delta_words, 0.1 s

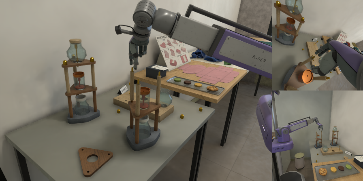R -3 237 826, 0 100 1, -15 -1 99, 44, tips 15 18 122, 24 77 124, 6 77 123, -9 31 78, -18 32 70. Base. Camera 587, 1 40 92, 100 -2 0

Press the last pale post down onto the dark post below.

R right 6 near 11 tipaway 0 close 1t500500500i500499500m500500500r500500498l500500501 B500500500
